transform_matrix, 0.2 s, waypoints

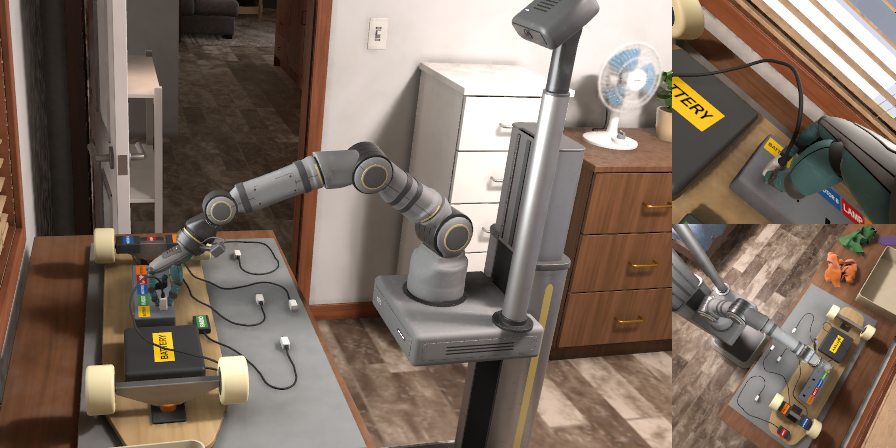R 681 85 82, 3 14 -99, 100 -1 3, 2, tips 14 29 104, 13 49 105, 5 38 54. Base. Camera 768 1495 842, -27 -88 -38, -96 26 8
matrix: 0.006 0.999 0.032 0.681 0.990 -0.010 0.140 0.085 0.141 0.031 -0.990 0.082; gripper: 0.002; thumb: 0.014 0.029 0.104; index: 0.013 0.049 0.105; middle: 0.005 0.038 0.054
base: 0.000 0.000 0.000

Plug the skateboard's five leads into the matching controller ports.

matrix: 0.002 0.998 0.057 0.679 0.991 -0.010 0.135 0.084 0.135 0.056 -0.989 0.069; gripper: 0.000; thumb: 0.017 0.064 0.083; index: 0.021 0.014 0.082; middle: 0.005 0.038 0.052
